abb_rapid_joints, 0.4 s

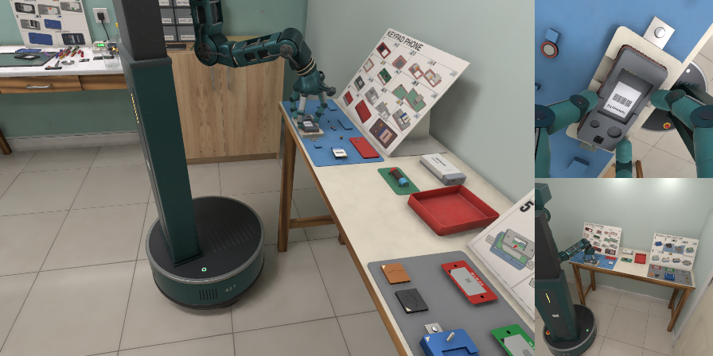R joints 54 -3 111 22 -75 146, 305 -244 33, -2 2 -100, -94 33 2, 63, tips 0 -39 156, 35 20 156, -35 20 156. Torso joints 749. Base. Camera -272 -1011 482, 40 70 -59, 87 -49 2
MoveAbsJ [53.9,-3.1,110.8,21.7,-75.4,146.4], vmax, fine, tool0;
g_MoveTo 63.3;
Set_thumb [0.0,-39.0,155.7];
Set_index [34.5,19.9,156.0];
Set_middle [-35.5,20.5,156.2];
Set_torso [749.4];
Set_base [0.0,0.0,0.0];

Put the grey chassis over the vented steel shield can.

MoveAbsJ [54.1,-3.3,111.5,21.8,-76.0,146.4], vmax, fine, tool0;
g_MoveTo 48.6;
Set_thumb [0.0,-30.9,154.1];
Set_index [29.4,16.4,155.1];
Set_middle [-31.0,17.8,155.8];
